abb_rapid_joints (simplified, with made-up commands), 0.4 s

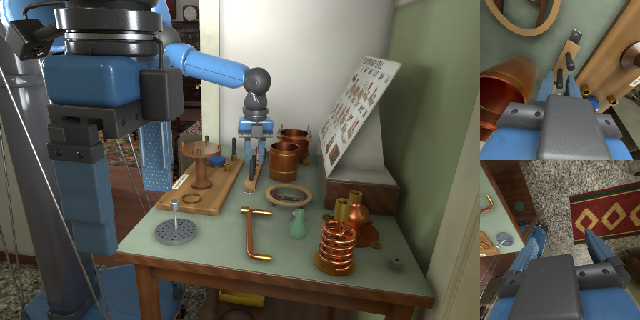R joints 39 27 80 0 -108 -39, 477 -541 1042, 0 0 -100, 0 -100 0, 94. L joints -15 15 65 0 -80 -60, 498 100 851, 0 0 -100, -97 -25 0, 27. Torso joints 845. Base. Camera 613 -764 1176, -17 92 -35, 98 19 2
T_ROB_R: MoveAbsJ [39.3,27.5,80.3,0.0,-107.7,-39.3], v10, fine, tool0;
T_ROB_R: g_MoveTo 94.0;
T_ROB_L: MoveAbsJ [-15.4,14.7,64.9,0.1,-79.6,-60.0], v10, fine, tool0;
T_ROB_L: g_MoveTo 27.0;
Set_torso [845.0];
Set_base [0.0,0.0,0.0];

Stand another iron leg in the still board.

T_ROB_L: g_MoveTo 22.3;
Set_base [0.0,-0.1,0.0];
